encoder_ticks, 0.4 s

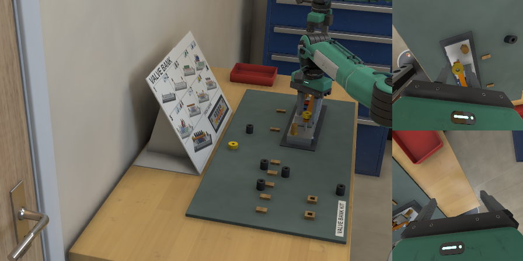R joints 92 15 -85 68 -91 96 -127, 704 -51 151, 0 0 -100, 0 -100 0, 110. L joints 83 71 -83 111 88 -91 -59, 520 400 96, 0 0 -100, 99 -16 0, 40. Torso joints 573. Base. Camera -92 1880 837, 50 -74 -46, -82 -57 2
3090,2218,1083,2820,1015,3137,602,110,2996,2855,1105,3312,3050,1010,1372,40,573,0,0,2048

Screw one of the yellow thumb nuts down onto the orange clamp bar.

3093,2218,1085,2819,1016,3140,602,110,3009,2854,1095,3310,3054,1009,1955,40,569,0,0,2048
